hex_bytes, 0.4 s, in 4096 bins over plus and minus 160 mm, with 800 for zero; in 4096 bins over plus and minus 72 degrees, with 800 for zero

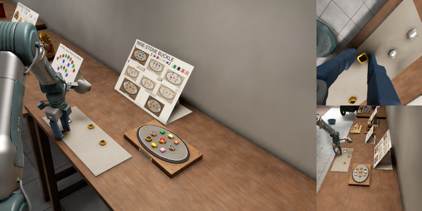R -348 765 967, 6 99 15, 33 -16 93, 34. Base. Camera 785, 4 54 84, 100 -7 0

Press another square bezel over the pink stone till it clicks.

7FF8067F7800800800D6D800800800
